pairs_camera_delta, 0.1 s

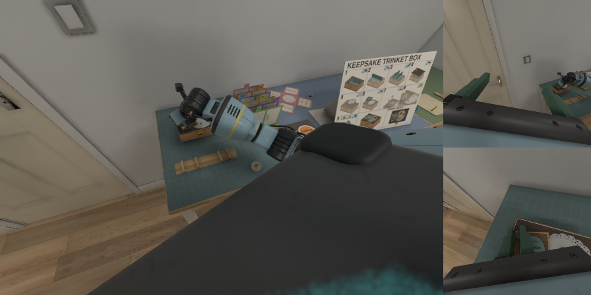R -184 -123 674, -51 8 86, 67 -59 45, 13. L -492 86 -88, -9 -75 65, 92 19 35, 110. Base. Head -34 53. Camera 533, 0 -61 -80

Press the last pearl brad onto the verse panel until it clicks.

R: position x=+0 y=+0 z=+1 grip=+15 | L: position x=+0 y=+0 z=+0 | base forward=+0 left=+0 turn_left=+0.0 | head pan=+0.1 tilt=+0.0
